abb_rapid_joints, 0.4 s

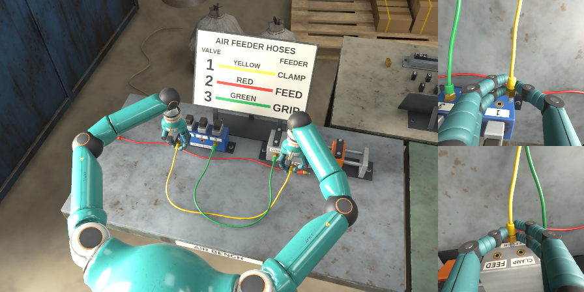R joints 113 60 -65 74 94 -100 -46, 613 -226 77, 0 1 -100, 7 100 1, 8, tips 0 -12 144, 12 12 146, -12 14 146. L joints 116 60 -70 79 97 -98 -36, 597 197 80, 0 -1 -100, -14 99 -1, 8, tips 0 13 144, 12 -12 146, -12 -13 146. Torso joints 368. Base. Camera -278 -295 1246, 60 23 -77, 31 -95 -4
T_ROB_R: MoveAbsJ [112.7,60.2,-65.3,74.0,93.5,-100.3,-46.0], vmax, fine, tool0;
T_ROB_R: g_MoveTo 8.0;
T_ROB_R: Set_thumb [0.0,-12.3,144.0];
T_ROB_R: Set_index [11.5,11.9,146.0];
T_ROB_R: Set_middle [-11.5,13.7,145.8];
T_ROB_L: MoveAbsJ [115.8,60.0,-69.6,78.8,96.8,-98.3,-36.4], vmax, fine, tool0;
T_ROB_L: g_MoveTo 8.2;
T_ROB_L: Set_thumb [0.0,13.2,143.8];
T_ROB_L: Set_index [11.5,-11.5,146.1];
T_ROB_L: Set_middle [-11.5,-12.7,146.3];
Set_torso [368.2];
Set_base [0.0,0.0,0.0];

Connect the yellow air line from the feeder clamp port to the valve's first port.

T_ROB_R: MoveAbsJ [112.2,56.1,-65.9,68.3,91.2,-98.6,-54.9], vmax, fine, tool0;
T_ROB_R: g_MoveTo 0.0;
T_ROB_R: Set_thumb [0.0,16.4,125.7];
T_ROB_R: Set_index [11.5,-12.1,133.0];
T_ROB_R: Set_middle [-11.5,-10.5,134.3];
T_ROB_L: MoveAbsJ [115.0,55.1,-70.2,73.5,94.7,-96.6,-42.1], vmax, fine, tool0;
T_ROB_L: g_MoveTo 0.0;
T_ROB_L: Set_thumb [0.0,-14.9,127.7];
T_ROB_L: Set_index [11.5,13.5,133.0];
T_ROB_L: Set_middle [-11.5,14.3,131.9];
Set_base [0.1,0.0,0.0];
